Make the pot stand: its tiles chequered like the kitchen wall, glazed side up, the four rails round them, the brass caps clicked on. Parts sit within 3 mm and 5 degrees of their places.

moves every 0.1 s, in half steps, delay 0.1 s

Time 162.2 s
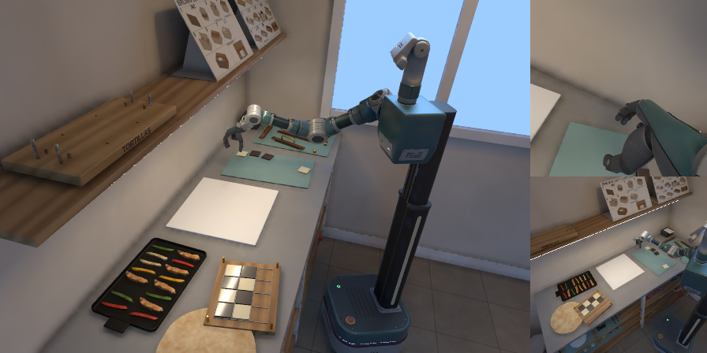C532 R470718666500600500415500553062t515508624i523585625m507585625r490540566l479539560e572691661

R512520538500496500500
R511526547500492500500
R513536559500486500500
R516540567501482502500
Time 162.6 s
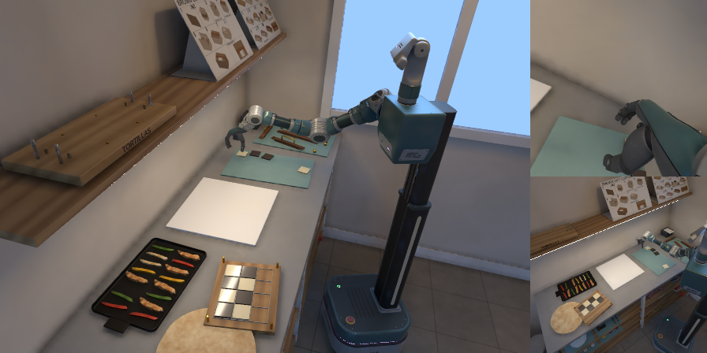C532 R472724676500600500413500550062t515508624i523585625m507585625r490540566l479539560e575691665

R517540568501480502500
R517538562500480500500
R513532553500484500500
R512526543501488502500
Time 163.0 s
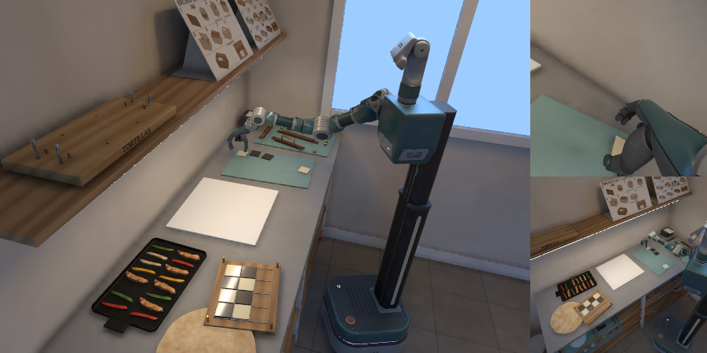C532 R475732690501600500407501537062t515508624i523585625m507585625r490540566l479539560e580691672

R510520533501492502500
R510514526
R507508519500498500500
R505506513
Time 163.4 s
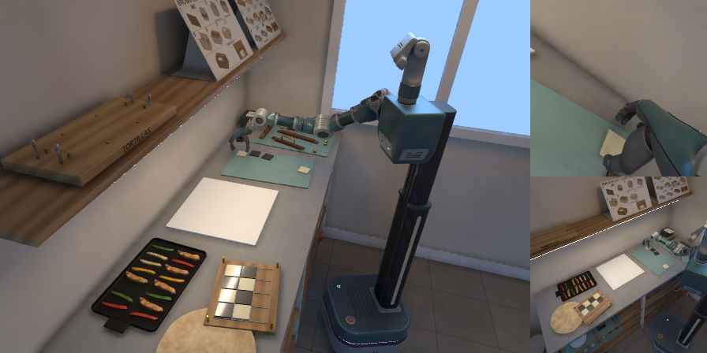C532 R477736697500600500405500532062t515508624i523585625m507585625r490540566l479539560e581690675

R503502507
R503502503
hold
hold
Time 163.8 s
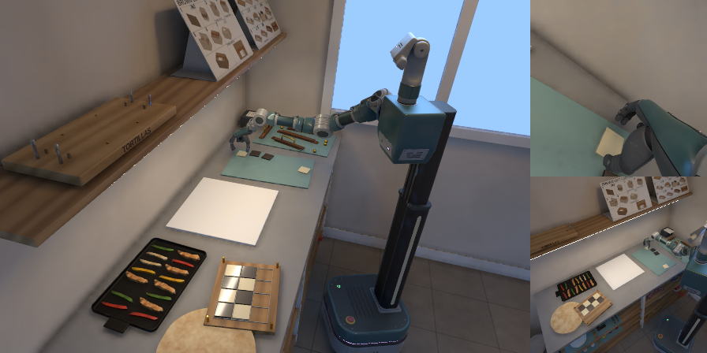C532 R477738700500600500405500531062t515508624i523585625m507585625r490540566l479539560e581690675

R504498499
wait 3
R507508497
R510518498
R510524498
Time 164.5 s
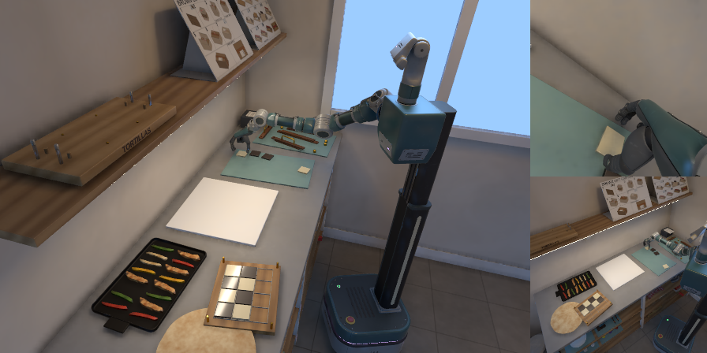C532 R477739700500600500405500531062t515508624i523585625m507585625r490540566l479539560e582690675

R508526499
R506520498
R504510499
R504504499
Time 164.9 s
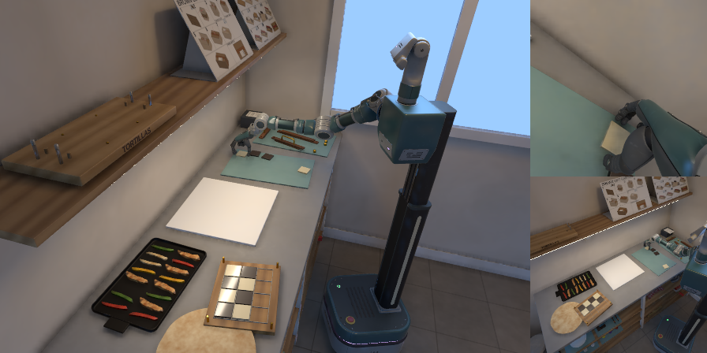C532 R478744700500600500405500531062t515508624i523585625m507585625r490540566l479539560e582692675

hold
Rm500501500
hold
Rm500502500
hold
Rm499502501
Rt500506500i500495500m500496501
R506500498
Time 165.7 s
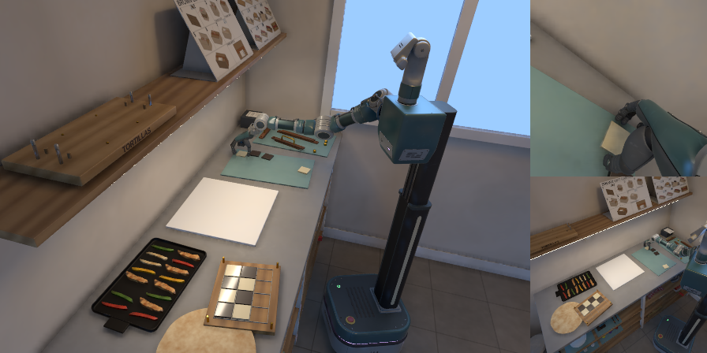C532 R478744700500600500405500531062t515508624i523585625m506585625r490540566l479539560e582692674

R506498498i500495500m500495500
Rt500504500i500495500m500495500
Rt500504500i500495500m500495500
Rt500499500i501500500m500495500
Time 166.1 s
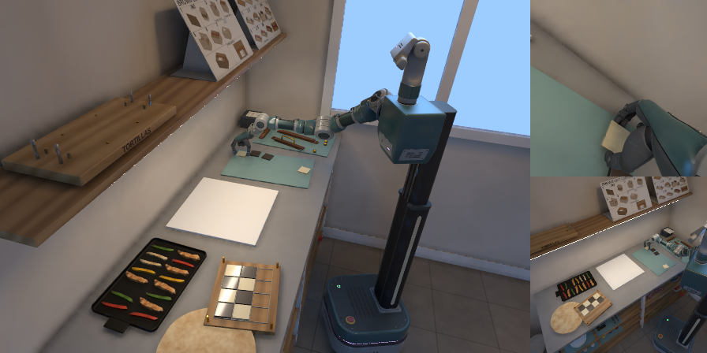C532 R478744700500600500405500531052t515513624i523580625m506582625r490540566l479539560e583692675

Ri500501500m500495500
Rt500502500i500499500m500499500
Rt501509499i500496499m500499499r500500499l500500499
Rt501514499i500493499m500497499r500500497l501500497
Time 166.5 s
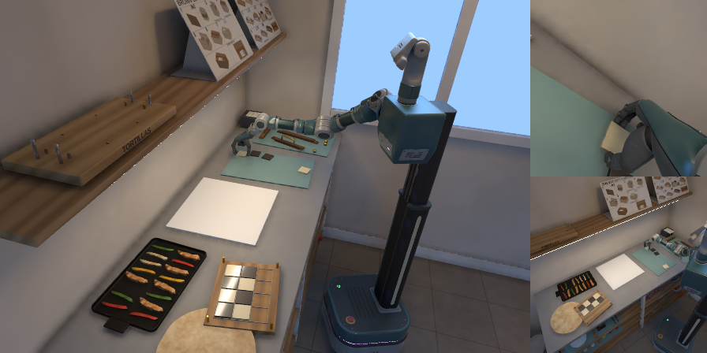C532 R479744700500600500405500531050t515513624i524578625m506578625r490540566l479539560e583692675

R502494495t501514498m500495499
R505484490i499493499m500494499r500500497l501500497
R510472481500502500500i499492499m500493499r500500497l501500497
R517460470500506500500
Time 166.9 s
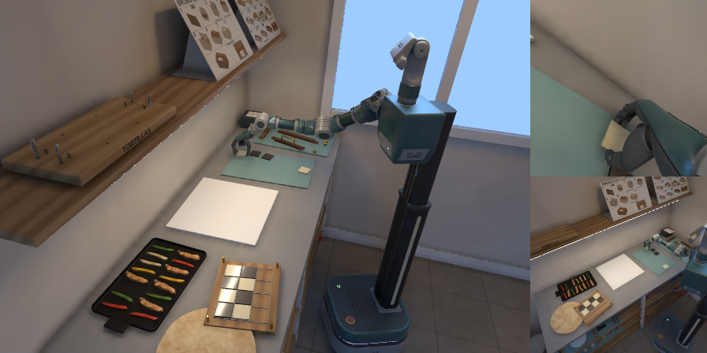C532 R479742699500600500405500532048t515515624i524578625m507578625r490540562l479539556e583692675

R523450457500512500500r500500497l500500498
R528438445500520500500
R531434439500524500500t500514499r500501497l500500498
R530436438500522500500
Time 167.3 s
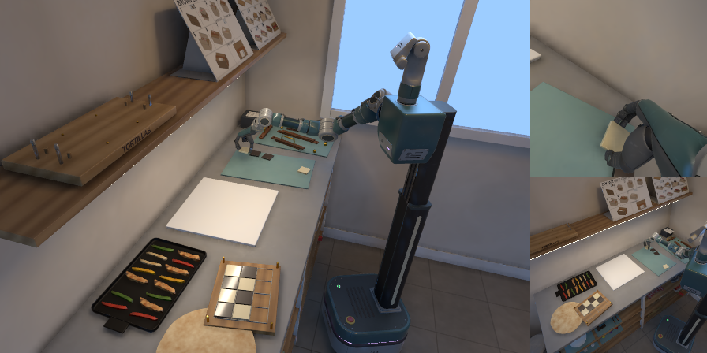C532 R484731689500600500409500542048t515515624i524577625m507577625r490540559l479539554e588695676

R527444445500518500500
R522454456499514498500t501514498r499501499l500501499
R517466466499508498500
R511476477
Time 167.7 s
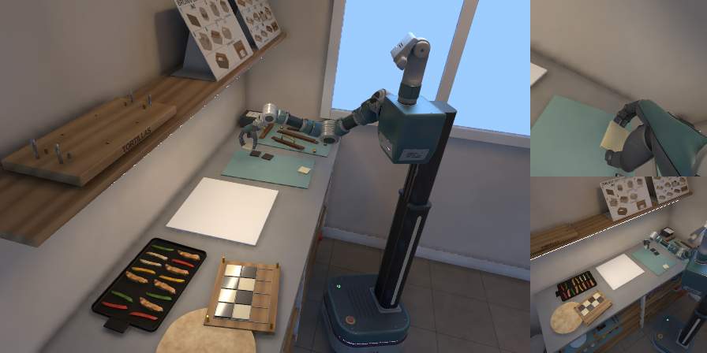C532 R489721679500600500415500553047t515515625i524577625m507578625r490541557l479540552e589698674

R508488486r500502499l500501499
hold
hold
hold
hold
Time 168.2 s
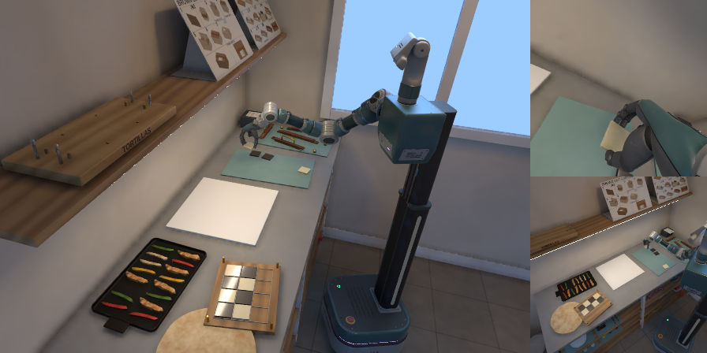C532 R490719677500600500415500553047t515515625i524577625m507578625r490543556l478541551e589698674

hold
B501503505
B502509516
B504517529
B505524541
